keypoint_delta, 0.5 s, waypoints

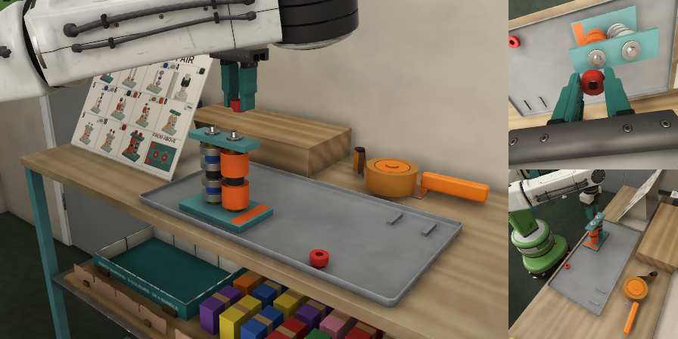R -27 202 840, 0 100 0, -74 0 68, 29. Camera 432, 0 37 93, 100 0 0

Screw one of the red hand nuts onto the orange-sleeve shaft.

R490499499493501509506501492
